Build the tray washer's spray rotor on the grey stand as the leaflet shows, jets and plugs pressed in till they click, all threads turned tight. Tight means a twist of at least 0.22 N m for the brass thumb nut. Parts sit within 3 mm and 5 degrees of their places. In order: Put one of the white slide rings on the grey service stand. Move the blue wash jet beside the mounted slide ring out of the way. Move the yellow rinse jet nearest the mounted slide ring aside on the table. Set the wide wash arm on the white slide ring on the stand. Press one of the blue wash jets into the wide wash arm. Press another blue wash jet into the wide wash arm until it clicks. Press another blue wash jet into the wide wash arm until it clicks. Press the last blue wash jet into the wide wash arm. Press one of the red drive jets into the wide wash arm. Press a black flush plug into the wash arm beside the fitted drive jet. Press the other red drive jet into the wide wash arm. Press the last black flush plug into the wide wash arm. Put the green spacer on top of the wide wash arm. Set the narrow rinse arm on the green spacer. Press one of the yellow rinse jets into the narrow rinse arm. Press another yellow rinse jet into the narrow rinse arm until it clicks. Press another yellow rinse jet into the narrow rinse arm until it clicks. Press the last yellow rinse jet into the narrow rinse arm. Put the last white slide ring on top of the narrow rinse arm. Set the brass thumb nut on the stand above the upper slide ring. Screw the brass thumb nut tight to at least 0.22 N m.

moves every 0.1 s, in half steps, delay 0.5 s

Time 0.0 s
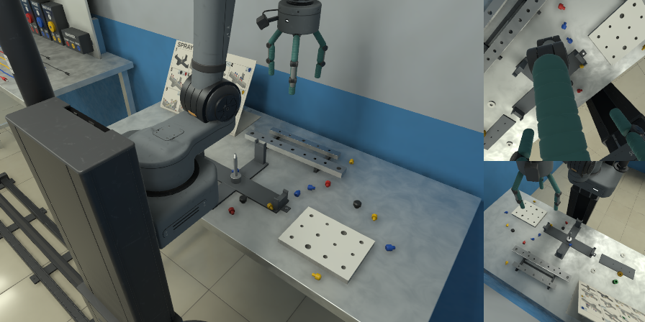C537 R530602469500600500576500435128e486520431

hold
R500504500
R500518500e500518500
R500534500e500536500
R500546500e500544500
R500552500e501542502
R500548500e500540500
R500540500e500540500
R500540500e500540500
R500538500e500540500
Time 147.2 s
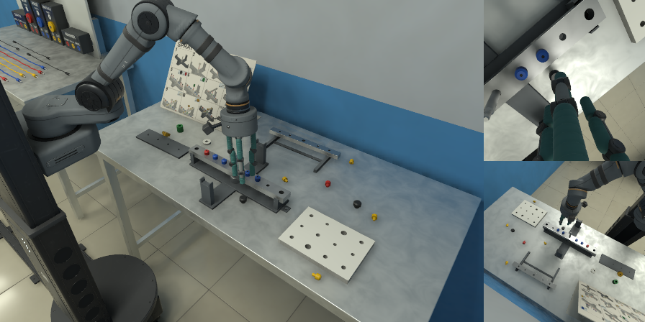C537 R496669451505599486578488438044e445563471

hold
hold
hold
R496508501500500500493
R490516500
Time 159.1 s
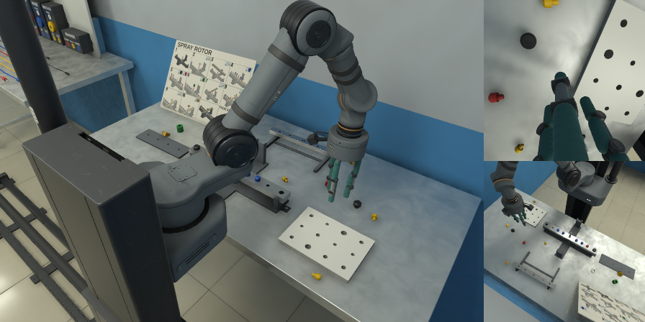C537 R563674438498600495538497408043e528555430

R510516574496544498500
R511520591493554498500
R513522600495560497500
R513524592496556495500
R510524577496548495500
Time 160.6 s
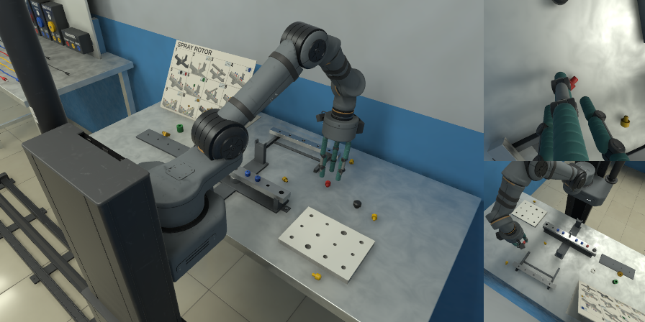C537 R568683472496599490467489406043e532573455

R499518498
R500514500
R500508500500500500479
R501504502
R501502502
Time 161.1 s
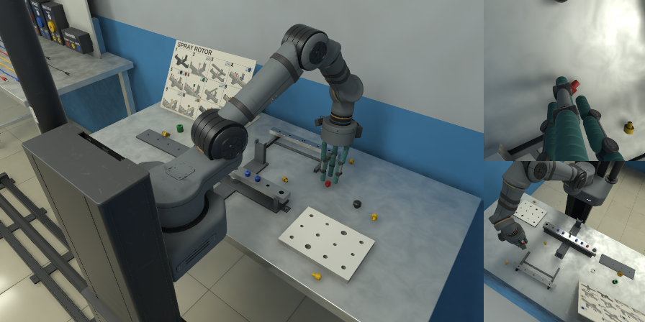C537 R567688472497599491467490406030e533574455

R500502500
hold
hold
hold
hold
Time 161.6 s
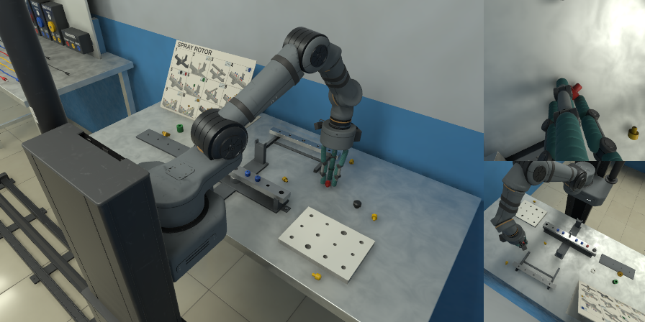C537 R567690472497599490467490406022e534576456

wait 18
R500494500
R500488500501500502500
R497476500503494507500
R490468498507486515500
R479468493514476524500
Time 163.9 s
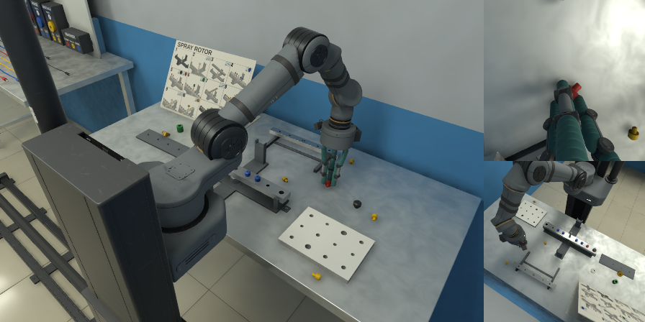C537 R567690472497599490467490406021e534576456

R470470491521468532500
R464474490523466535500
R460478491528466534500
R456482489530466535500
R454484488532466533500
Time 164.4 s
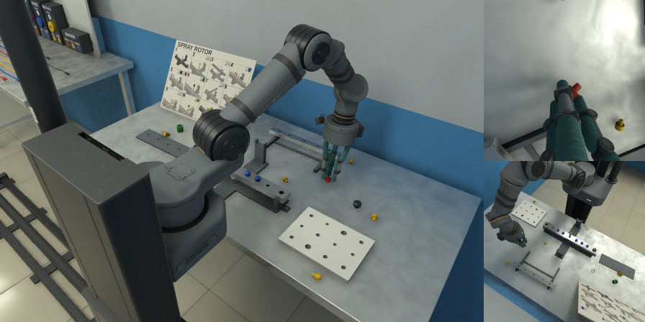C537 R565684471487599495478493403021e535573452

R456486487535468531500
R456488487537470530500
R455490485538472528500
R456490487540474527500
R456490487541474526500
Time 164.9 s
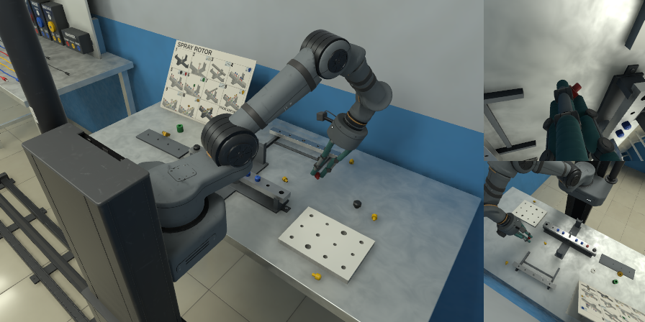C537 R555678469460591510507514401021e542574443

R456492487543476525500
R456492487544480523500
R455492485546482522500
R455492485548484521500
R456492487549486520500
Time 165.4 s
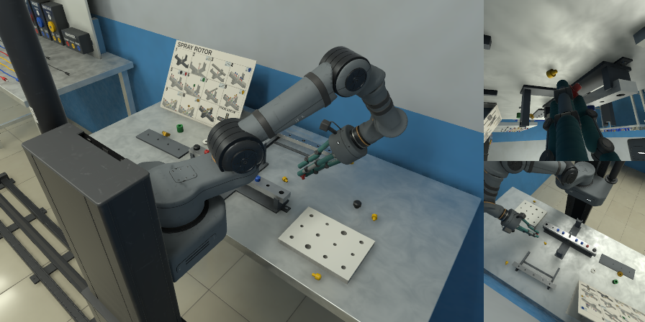C537 R542675465432568526525555420021e553582432

R459492487551488518500
R458494485551490518500
R463494486544494516500
R468494489537496514500
R478496492527498509500
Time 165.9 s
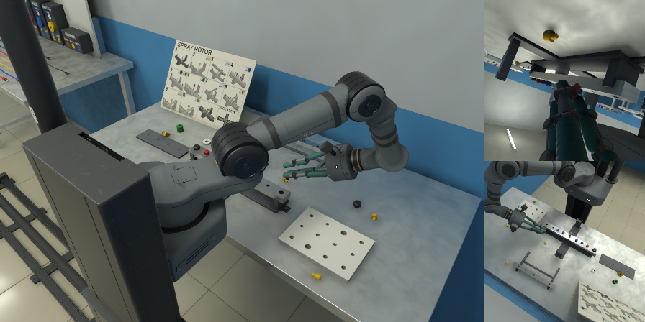C537 R529673461416539537521588457021e561595426

R486498496517498505500
hold
hold
R500500500500500500500
hold
